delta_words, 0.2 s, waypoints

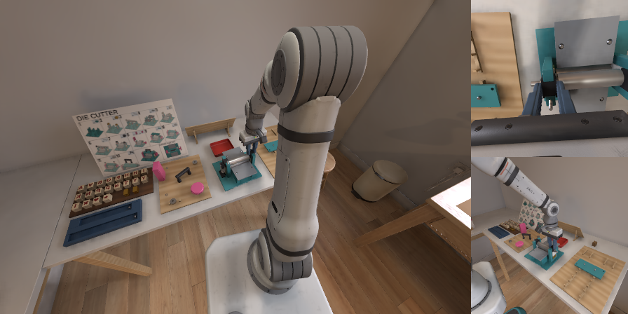R 75 544 519, 0 100 0, -90 0 -43, 22. Base. Camera 657, 0 75 66, 100 0 0

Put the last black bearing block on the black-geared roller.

R down 1 tipaway 0 open 9 B500500500
